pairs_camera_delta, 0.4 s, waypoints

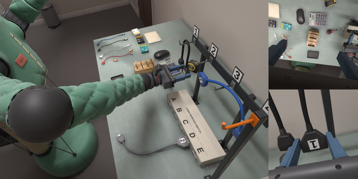R 233 -84 825, 96 -26 8, 25 72 -65, 54. L 135 -461 792, 12 66 75, 17 73 -67, 110. Camera 775, -12 -66 -74

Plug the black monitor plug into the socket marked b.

R: position x=-5 y=-13 z=-16 rotation rx=-0.1 ry=+0.1 rz=-0.1 grip=-13 | L: position x=+0 y=+0 z=+0
